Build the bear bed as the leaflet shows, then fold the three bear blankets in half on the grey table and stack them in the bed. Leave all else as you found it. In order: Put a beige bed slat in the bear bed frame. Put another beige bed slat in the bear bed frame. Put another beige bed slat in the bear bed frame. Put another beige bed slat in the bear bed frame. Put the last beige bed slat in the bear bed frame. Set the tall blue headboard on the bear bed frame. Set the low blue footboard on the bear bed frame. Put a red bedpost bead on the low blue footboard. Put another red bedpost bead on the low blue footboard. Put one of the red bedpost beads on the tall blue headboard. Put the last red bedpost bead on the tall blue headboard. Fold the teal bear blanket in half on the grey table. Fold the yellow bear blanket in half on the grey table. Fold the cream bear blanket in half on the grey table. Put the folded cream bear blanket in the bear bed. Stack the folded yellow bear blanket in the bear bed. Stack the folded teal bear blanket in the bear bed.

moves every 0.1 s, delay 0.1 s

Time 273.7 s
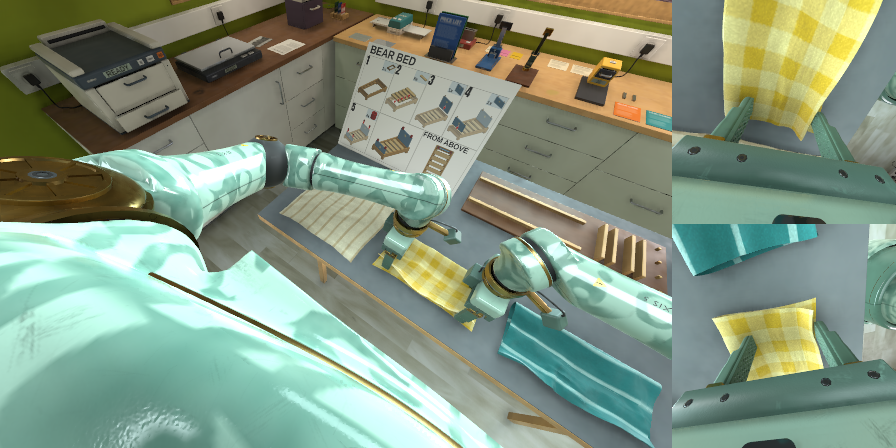C556 R572632290500600500438500421075e614561234 L537633318500600500439500421075e467575337 E537556

R495501493 L495501493
R495500493 L495500493
R495500493 L495499493
R495499493 L495499493
R495499493 L495500493
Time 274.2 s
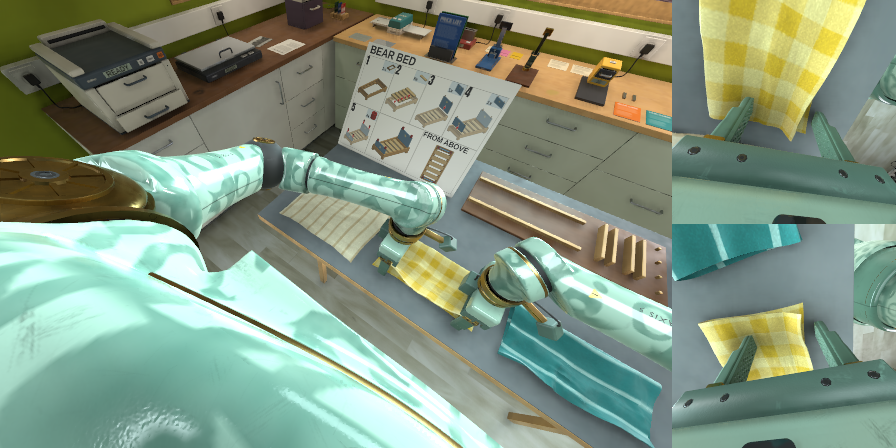C556 R569633287500600500438500421075e614562233 L534634315500600500439500421075e465576337 E537556

R495500493 L495500493
R494500493 L495500493e497504498
R494499493 L495500493
R495499492 L494499493
R495499492 L494499493
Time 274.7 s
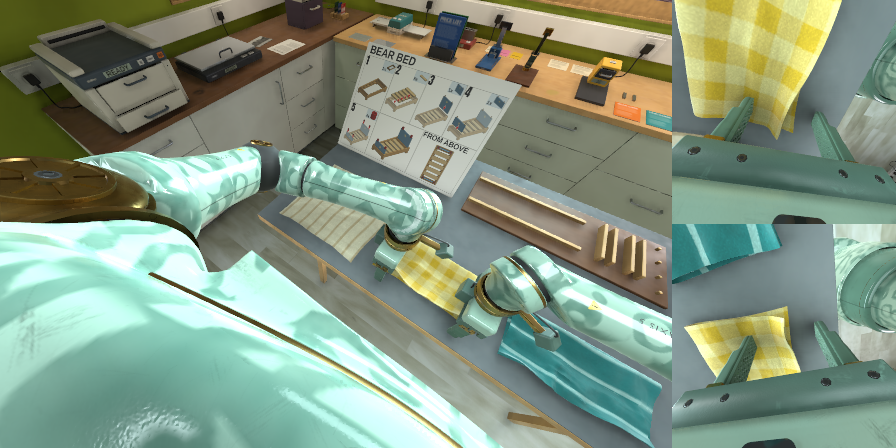C556 R567633283500600500438500421075e615562232 L531634311500600500439500421075e463577337 E537556

R495499493 L495499493
R494499493 L495498493
R495498493 L495498493
R495498493 L495498493
R495498493 L495498493
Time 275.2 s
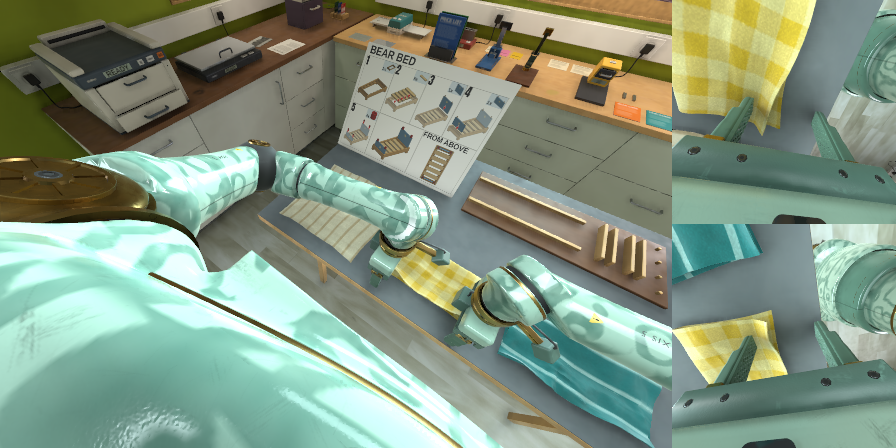C556 R564633279500600500438500421075e615563230 L529633307500600500439500421075e462577337 E537556

R495498493 L495498493
R495498493 L495498493
R495498493 L495498493
R495497494 L496497493
R495496494 L496496494
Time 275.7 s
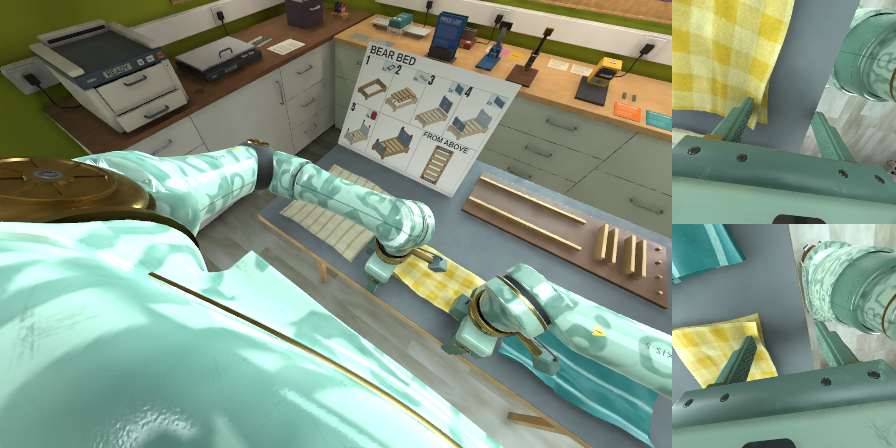C556 R561632275500600500438500421075e615563230 L526632303500600500439500421075e461577337 E537556

R496495494 L496495494
R496494494 L495495494
R496494495 L495495494
R496494495 L496494494
R496494495 L497494495
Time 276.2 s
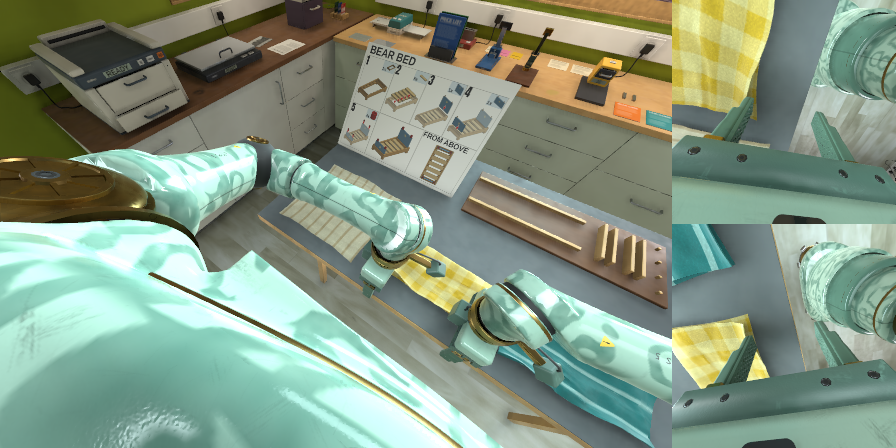C556 R559629272500600500438500421075e616562229 L524630300500600500439500421075e461576338 E537556

R496495495 L497494495
R497496496 L497496496
R498497497 L498498497
hold
L499499499
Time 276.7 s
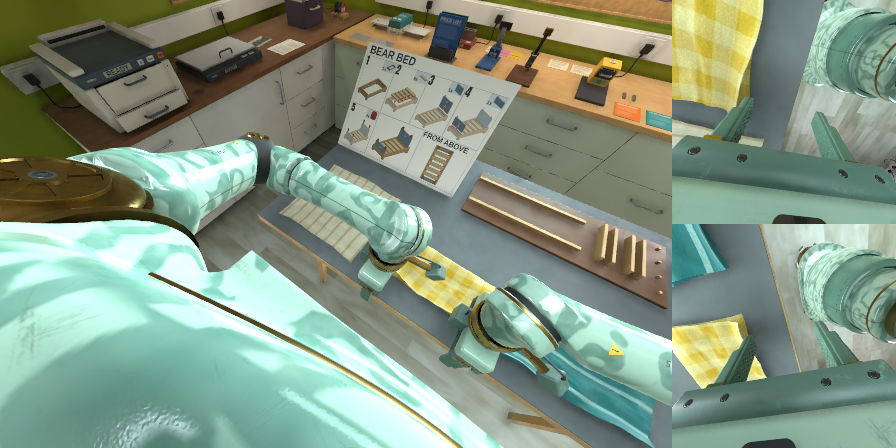C556 R557627270500600500438500421075e616562229 L522627298500600500439500421075e462575339 E537556

hold
R499500500
L500500500
R501499501 L501499502
R503499502e502495501 L502499503
R506498505 L503498506
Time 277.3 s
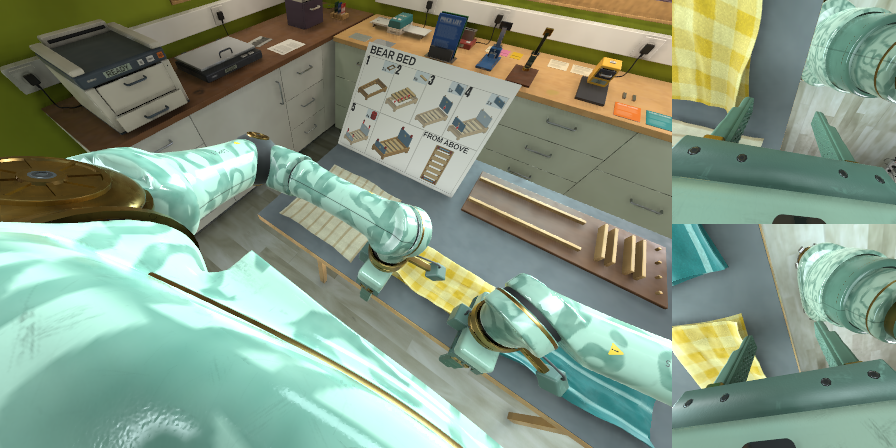C556 R557627270500600500438500421075e616562229 L522627298500600500439500421075e462574339 E537556

R508497508500499500500 L505497509
R508497508 L505497511
R509498508 L505497511
R509497509 L505497510
R509497509 L506497510e499500500
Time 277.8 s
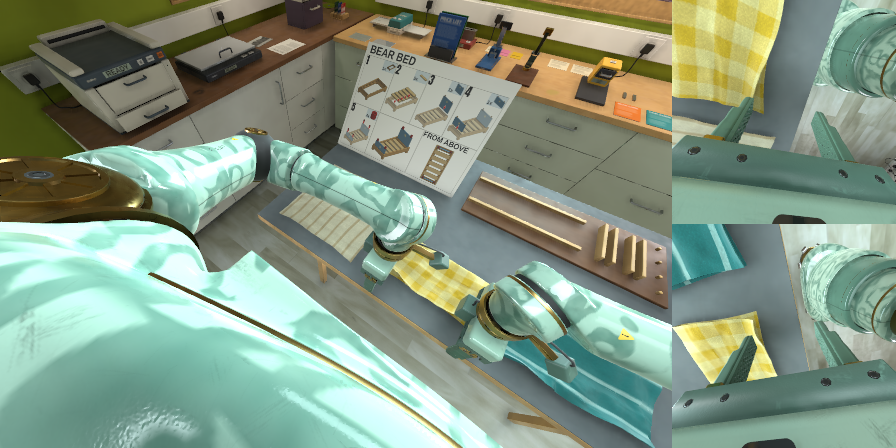C556 R561626274500600500439500421075e617559229 L524626303500600500439500421075e462573340 E537556

R509498508500500501500 L506498511
R509498508 L505499510
R508500509 L506501510
R507503509 L506504509
R506505508 L505507507
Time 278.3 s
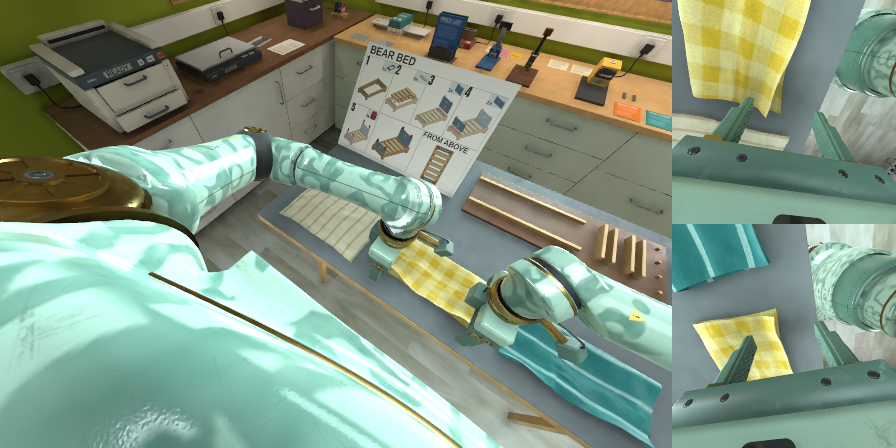C556 R566625279499600500439499421075e617558229 L528626309499600500439500421075e462572340 E537556

R506507507 L503509505
R503509504 L501510502
R500511500 L499511499
R498512498 L497511497
R497512497 L496510495
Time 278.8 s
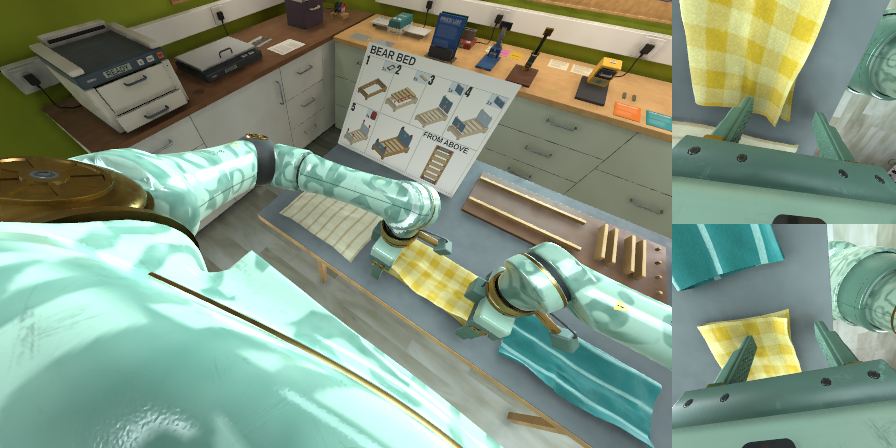C556 R569629282499600500439499421075e617560230 L529631311499600500439500421075e462575338 E537556

R495508494 L495507493
R494504492 L494503491
R493502490 L493500490
R492501489 L492500490
R492499489 L492500489
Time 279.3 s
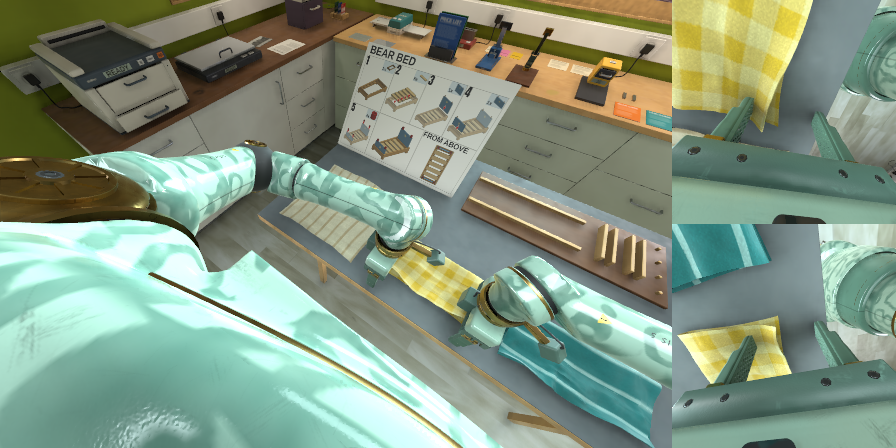C556 R566633279499600500439500421075e616563229 L527634307500600500439500421075e460577337 E537556

R493499489 L492500489
R493500489 L493500490
R492500490 L493500490
R492499490 L492499490
R492499489 L492499490e497504498
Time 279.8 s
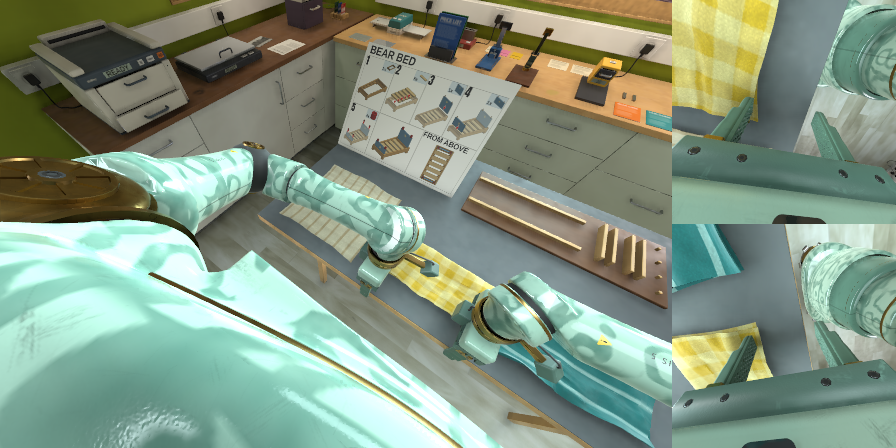C556 R562634273500600500439500421075e616564227 L523634302500600500439500421075e459578337 E537556

R493497490 L494496491
R494494491 L495493492
R496490494 L496490495
R497488496 L497489496
R497488497 L498488497500500500500
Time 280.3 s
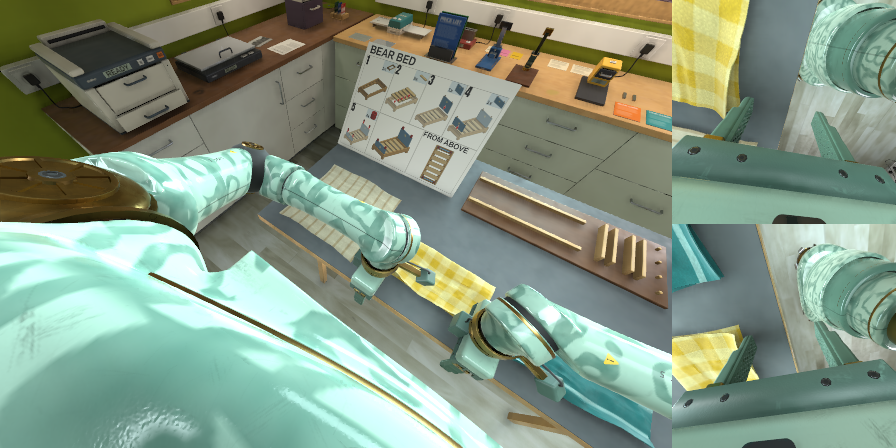C556 R559631268500600500439500421075e617563226 L519631297500600500439500421075e458578337 E537556

R498489497 L498488497
R498491497 L498491498
R498494499e501494503 L499495498
R499497500
hold
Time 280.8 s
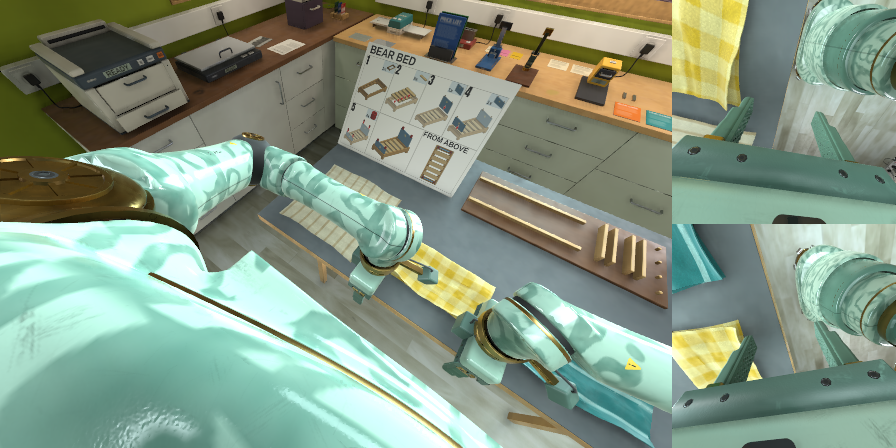C556 R558626267500600500439500421075e617560227 L518626296500600500439500421075e459575339 E537556

hold
hold
R502497503500500500494 L502497503500500500494
R505494507 L505493507
R509489515500500499497 L511488513500500500495
R514486523 L516484519
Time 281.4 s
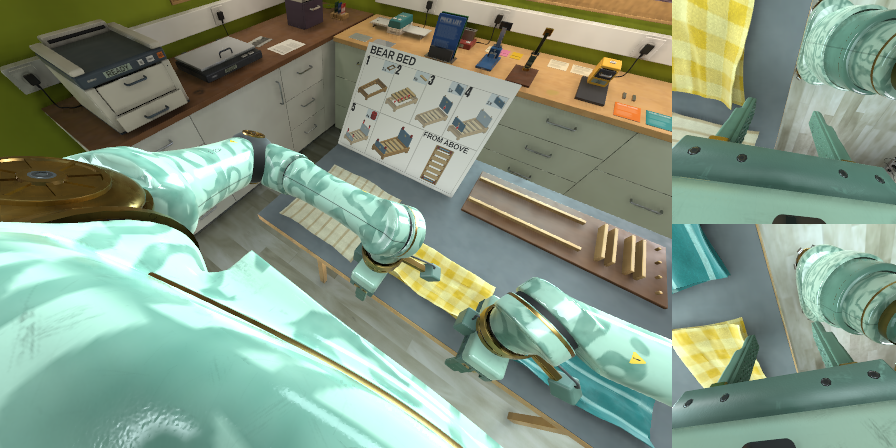C556 R559625269499600500439499421069e618559228 L519625298500600500439500421069e460574339 E537556

R518487529 L521485527e506490504
R522490534 L525489532e507494502
R524495537 L526495534
R525500537 L526500536500500499500
R525503537 L527503536
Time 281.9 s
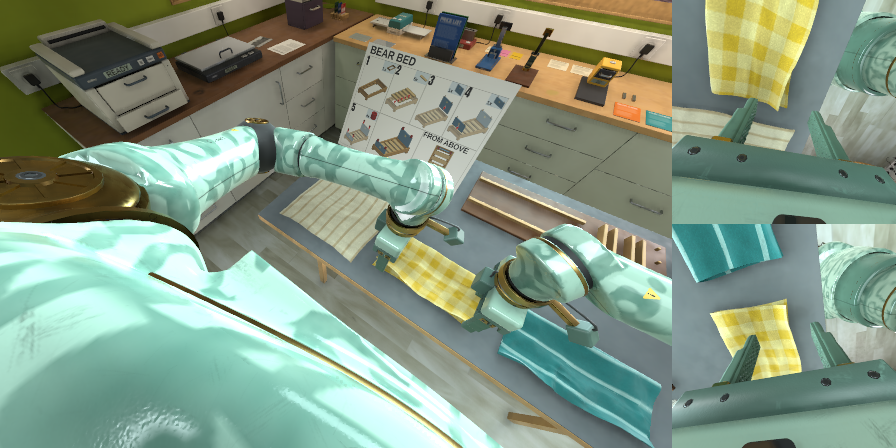C556 R569619285500600499439500421066e617554232 L531619312499600500438500421065e465569341 E537556

R524504536 L527504535
R524504536 L526504535
R525504537 L526505535
R525504537 L527505535
R524504536 L526504535
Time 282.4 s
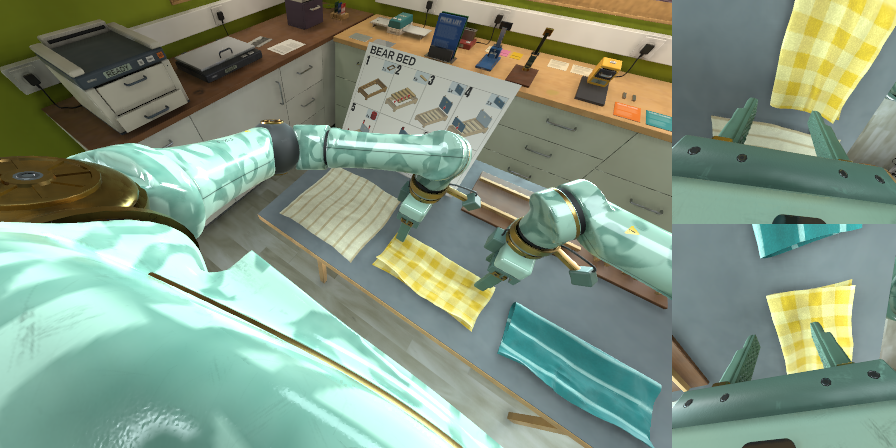C556 R582621305500600499439499421066e613553241 L546621332500600499438499421065e473569339 E537556

R522504533 L524503532
R519503528 L520503527
R514502520 L514503519
R508501512501501499500 L509502511
R503500505 L504500505
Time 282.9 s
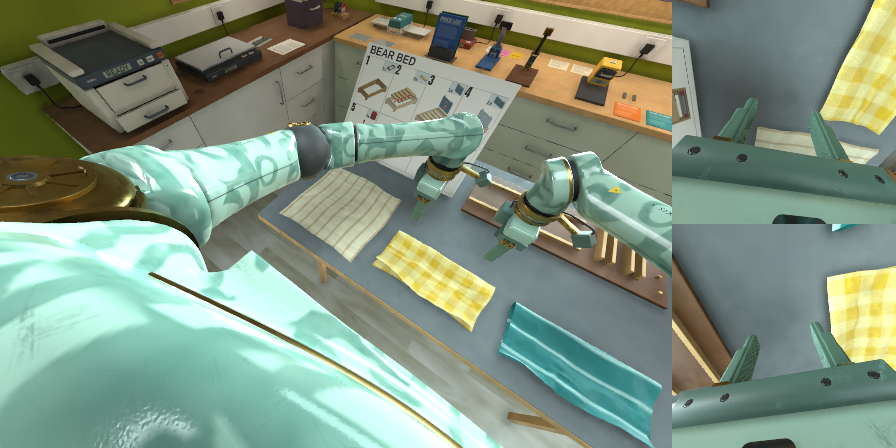C556 R593623321499600499439499421066e604553251 L557624347499600499438499421065e485567335 E537556

hold
hold
hold
hold
B500505500
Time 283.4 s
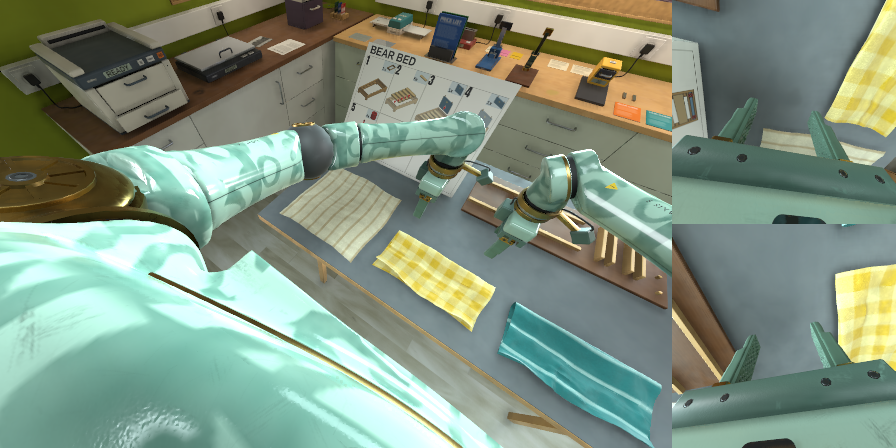C556 R594623322500600500438500421066e603553252 L558624349500600500438500421065e487566334 E537556

B500514500
B500524500
B499533500
B499541500
B500547500
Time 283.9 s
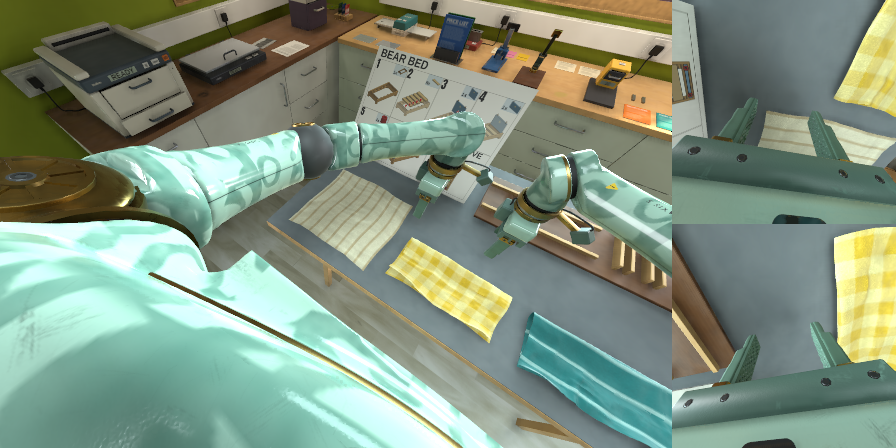C556 R594623322500600500438500421066e605553251 L558624349500600500438500421065e488566333 E537556

B500552500
B499555500
B499556500
B499557500
B499555500
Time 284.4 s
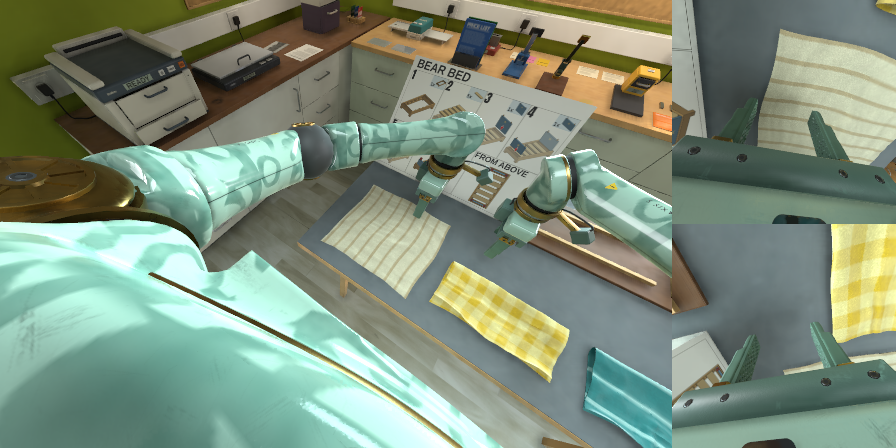C556 R594623322500600500438500421066e606553250 L558624349500600500438500421065e489566333 E537556

B499551500
B500545500
B500538500
B500529500
B500520500
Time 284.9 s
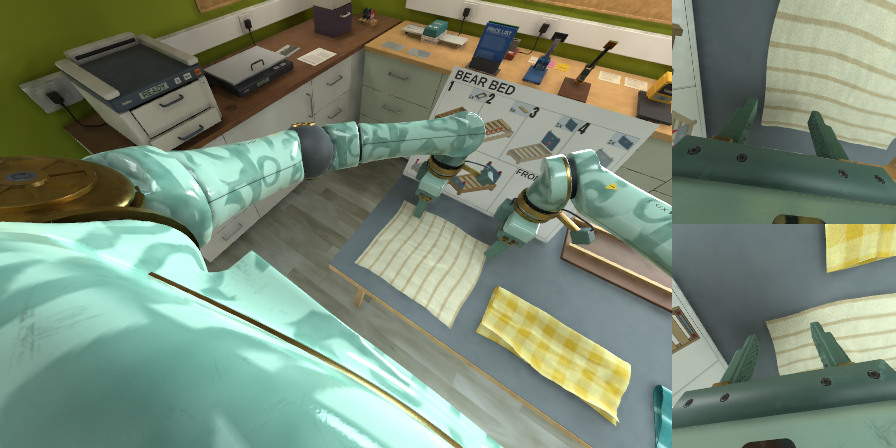C556 R594623322500600500438500421066e604553252 L558624348500600500438500421065e487566334 E537556

B500510500
hold
hold
hold
hold
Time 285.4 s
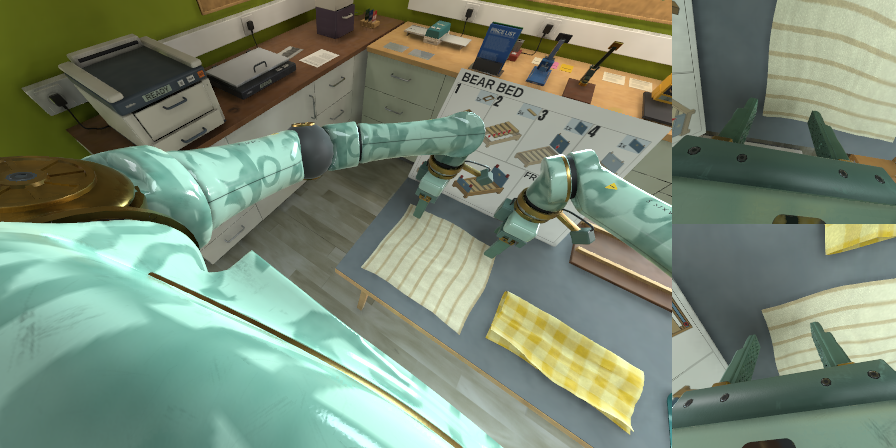C556 R594623322500600500438500421066e603553252 L558624349500600500438500421065e486566335 E537556

L499500500
R499502500 L499502500
R499505500 L499505500
R498510501 L498510501
R497514502 L497514501
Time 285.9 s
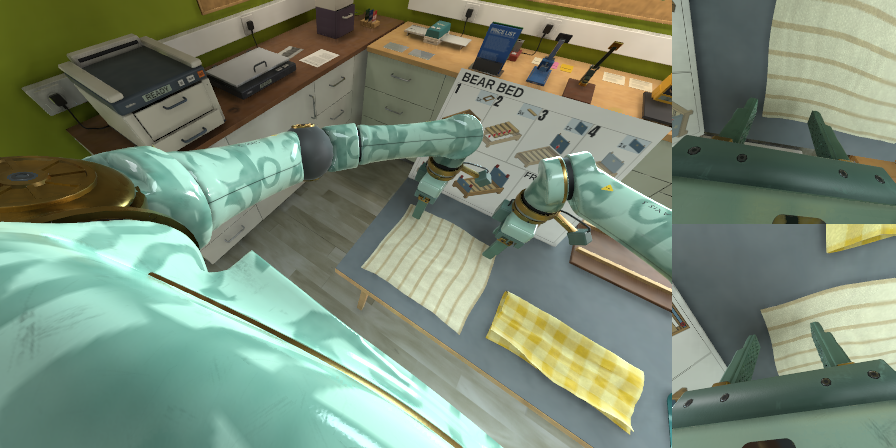C556 R593625323500600500438500421066e603554252 L558625349500600500438500421065e487567334 E537556

R497516501 L496516501
R498516501 L497515501
R499512500 L499511501
R499507500 L499507500
R500503500 L500503499
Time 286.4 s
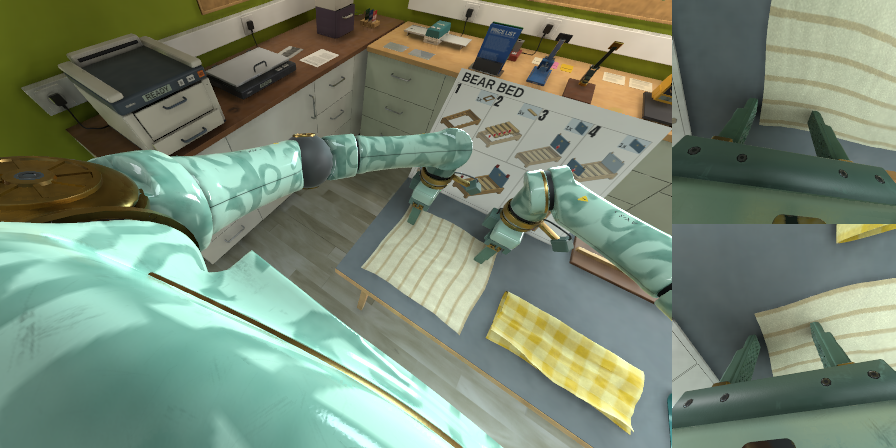C556 R593633323500600500438500421066e600559254 L557633349500600500438500421065e486570333 E537556

hold
hold
L499500500
hold
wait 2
R499501500 L500501500
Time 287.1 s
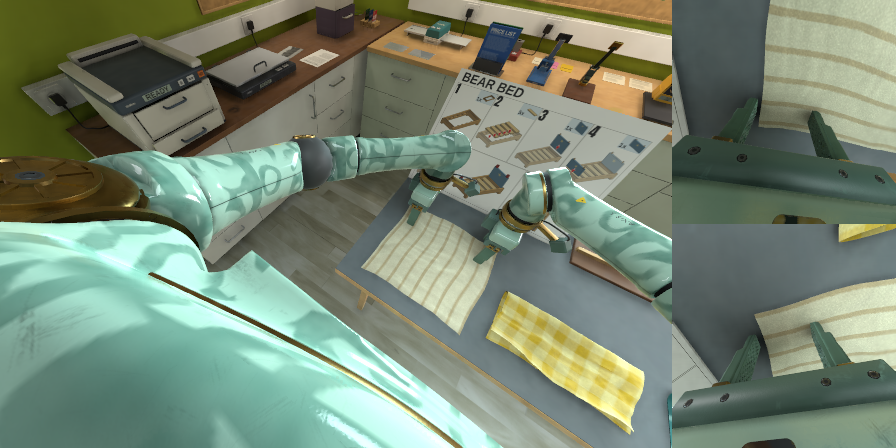C556 R593633323500600500438500421066e599559254 L557634349500600500438500421065e486571332 E537556

R499503500 L500503500
R499503499 L500503499
R500503499 L500503499
R500503499 L500503499
R500503500 L500503499
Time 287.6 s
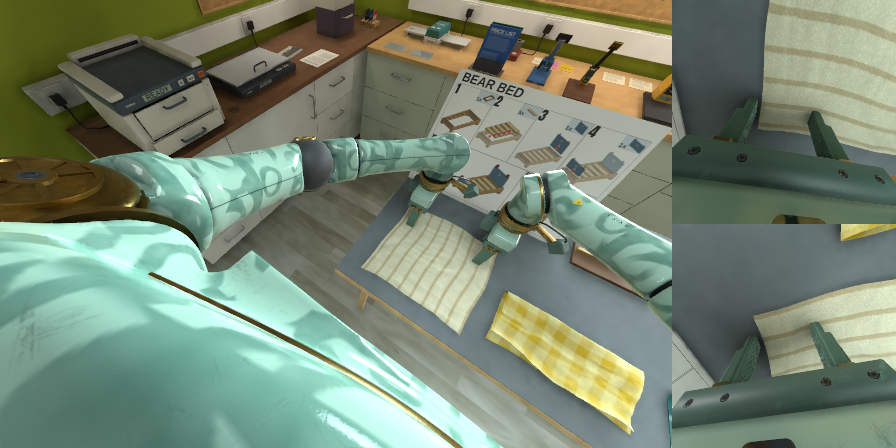C556 R593635323500600500438500421066e599560254 L557635349500600500438500421065e487571332 E537556

hold
hold
L500503500
R500503500
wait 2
R500503500500500500497 L500503500500500500497
hold
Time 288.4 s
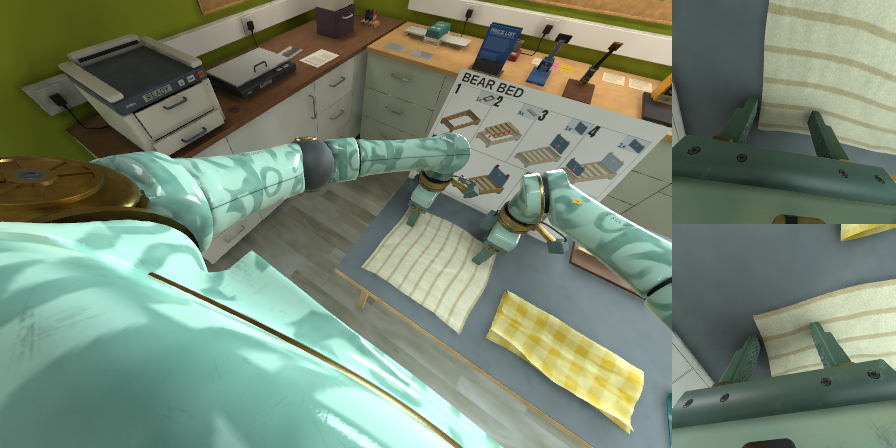C556 R593635324500600500438500421066e599560255 L557635350500600500438500421065e487571332 E537556

R501503500501500499497 L500503500500499499497
hold
R501503501501500499497 L501503501501500499497
hold
R502503501501500500497 L501503501501500500497
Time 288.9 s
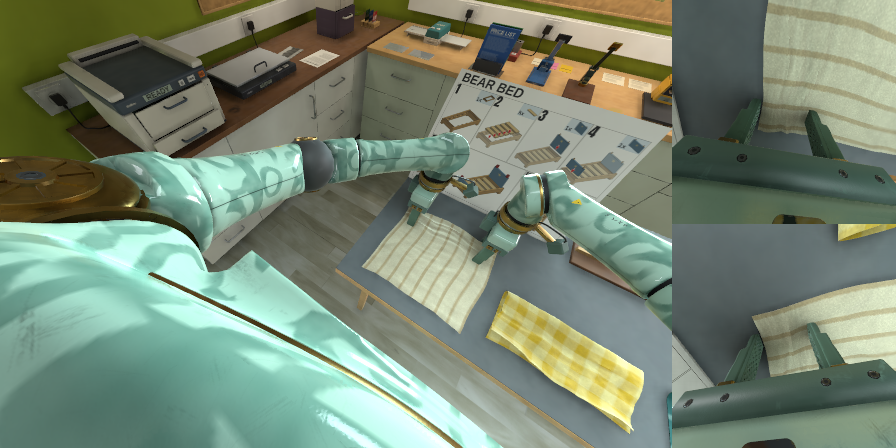C556 R592635323500600499438499421058e599560255 L557635349500600499438499421057e487571332 E537556

hold
R502503502500500499497 L501503502500499499497
hold
R502503502501500499497 L501502502501500499497
hold
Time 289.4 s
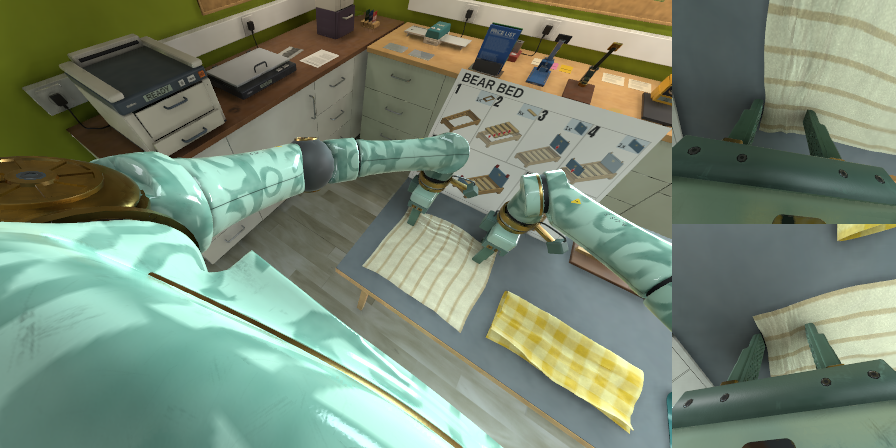C556 R592635323499600499439499421053e599560255 L557635349500600499439499421053e487571332 E537556

R502504501501500499497 L501503502501500500497
hold
R502503502501500499497 L501503502501500500497
hold
R503503502501500499497 L501503502500500499497
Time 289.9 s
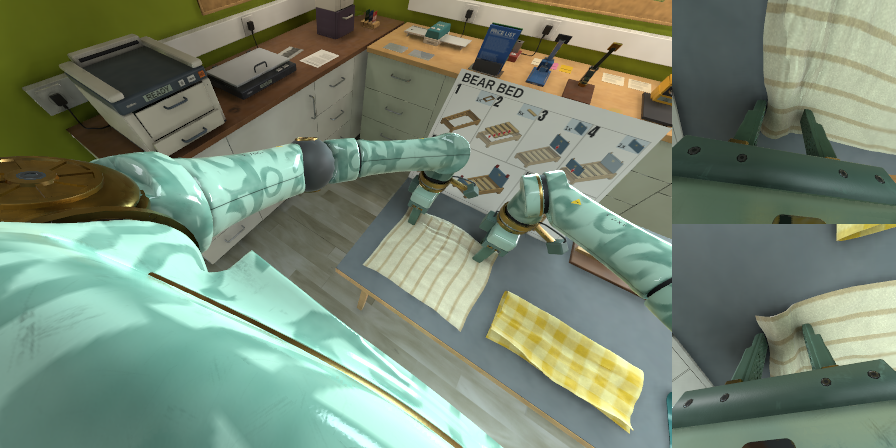C556 R592635323499600499439499421046e599560255 L557635349499600500438499421045e488571332 E537556

hold
R502504502501500499497 L501503502501499499497
hold
R502503502501500499497 L501504502501500500497
hold
